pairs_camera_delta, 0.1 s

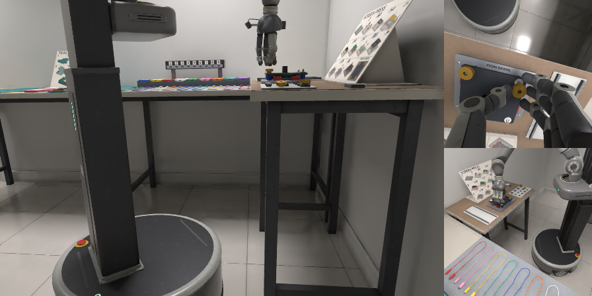R 195 -369 1243, 1 95 32, -11 -32 94, 25, tips 0 -23 175, 30 15 176, 0 26 179, -30 15 176. Base. Camera 909, -2 -97 -26

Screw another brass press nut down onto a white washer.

position x=-1 y=+9 z=+7 rotation rx=+0.4 ry=-2.9 rz=-0.7 grip=-15 thumb thumb_x=+0 thumb_y=+7 thumb_z=-3 index index_x=+0 index_y=-1 index_z=+0 middle middle_x=+0 middle_y=-14 middle_z=-4 ring ring_x=+0 ring_y=-1 ring_z=+0 | base forward=+0 left=+0 turn_left=+0.0
